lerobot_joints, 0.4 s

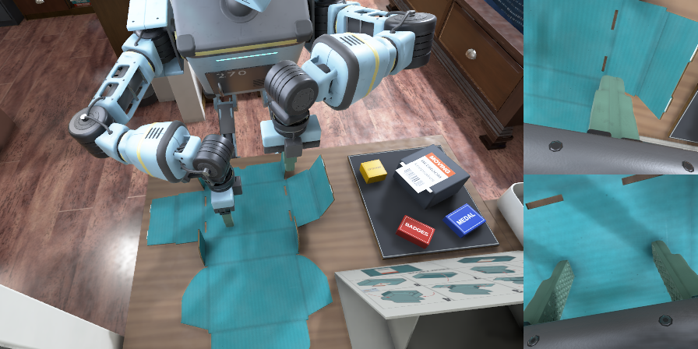R joints 119 27 -83 96 84 -94 -21, 540 -104 15, 0 0 -100, -100 1 0, 77. L joints 144 18 -92 85 -73 95 -113, 542 56 165, -1 0 -100, 1 100 0, 0. Torso joints 253. Base. Camera 965 -25 708, -60 2 -80, 13 99 -7
{"right_j1.pos": 119.0, "right_j2.pos": 27.0, "right_j3.pos": -83.1, "right_j4.pos": 95.6, "right_j5.pos": 83.8, "right_j6.pos": -94.4, "right_j7.pos": -21.3, "right_grip.pos": 70, "left_j1.pos": 144.1, "left_j2.pos": 18.1, "left_j3.pos": -92.0, "left_j4.pos": 84.9, "left_j5.pos": -73.0, "left_j6.pos": 94.9, "left_j7.pos": -113.1, "left_grip.pos": 0, "t1.pos": 253.0, "forward.pos": 0.0, "left.pos": 0.0, "turn_left.pos": 0.0}

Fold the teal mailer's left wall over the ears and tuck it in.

{"right_j1.pos": 123.6, "right_j2.pos": 34.6, "right_j3.pos": -78.0, "right_j4.pos": 103.0, "right_j5.pos": 89.9, "right_j6.pos": -100.6, "right_j7.pos": -21.1, "right_grip.pos": 73, "left_j1.pos": 140.1, "left_j2.pos": 8.1, "left_j3.pos": -93.5, "left_j4.pos": 79.0, "left_j5.pos": -76.3, "left_j6.pos": 91.7, "left_j7.pos": -109.8, "left_grip.pos": 36, "t1.pos": 253.0, "forward.pos": 0.0, "left.pos": 0.0, "turn_left.pos": 0.0}
